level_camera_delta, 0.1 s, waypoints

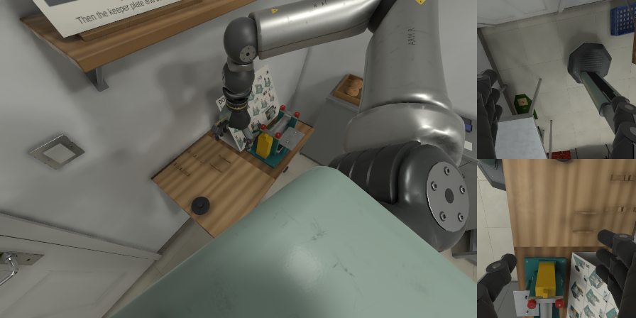R -15 460 385, -6 100 0, -84 -5 55, 94, tips 0 -57 145, 23 55 147, 0 54 147, -23 55 147. L -521 189 -150, 2 100 1, 81 -2 59, 126, tips 0 76 145, 23 -74 147, 0 -74 147, -23 -74 147. Base. Head -36 56. Camera 766, 0 83 55, 100 0 0

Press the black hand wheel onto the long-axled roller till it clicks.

R478500479499504508501t500500500i500500500m500500500r500500500 L500500500501500500500 B500500500 E501500
